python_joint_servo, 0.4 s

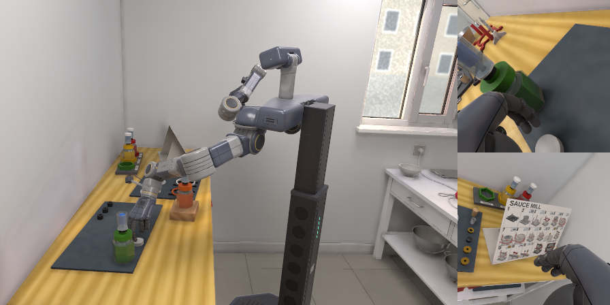R joints -36 103 47 110 -80 -115 -67, 416 -264 401, 0 0 -100, 100 0 0, 96, tips 15 -12 123, 21 106 124, 4 106 125, -13 107 122, -28 104 102. L joints 83 84 -114 96 49 -88 128, 347 531 49, 0 0 -100, 25 -97 0, 50, tips 15 -14 124, 24 -79 125, 7 -79 125, -10 -40 66, -21 -39 59. Torso joints 637. Base. Camera -497 1353 739, 48 -83 -30, -85 -52 6
right.servo_j([-0.629, 1.801, 0.818, 1.912, -1.396, -2.012, -1.175])
right.gripper.move(0.096)
right.move_thumb(0.015, -0.012, 0.123)
right.move_index(0.021, 0.106, 0.124)
right.move_middle(0.004, 0.106, 0.125)
right.move_ring(-0.013, 0.107, 0.122)
right.move_little(-0.028, 0.104, 0.102)
left.servo_j([1.450, 1.466, -1.997, 1.669, 0.863, -1.531, 2.231])
left.gripper.move(0.050)
left.move_thumb(0.015, -0.014, 0.124)
left.move_index(0.024, -0.079, 0.125)
left.move_middle(0.007, -0.079, 0.125)
left.move_ring(-0.010, -0.040, 0.066)
left.move_little(-0.021, -0.039, 0.059)
torso.move(0.637)
base.move(0.000, 0.000, 0.000)

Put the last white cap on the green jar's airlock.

right.servo_j([-0.630, 1.801, 0.817, 1.912, -1.396, -2.012, -1.173])
left.servo_j([1.447, 1.451, -2.006, 1.656, 0.848, -1.522, 2.234])
left.move_ring(-0.010, -0.040, 0.065)
left.move_little(-0.021, -0.040, 0.059)
